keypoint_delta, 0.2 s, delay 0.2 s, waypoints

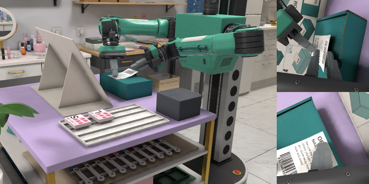R -91 322 1269, 17 86 -48, -93 -1 -36, 0. L -8 309 1322, -87 43 -22, 37 89 28, 14. Base. Camera 406, 1 30 95, 100 -3 0

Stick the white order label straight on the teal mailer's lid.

R500510499505501504497501500 L523479504506517506493485495 B500500500
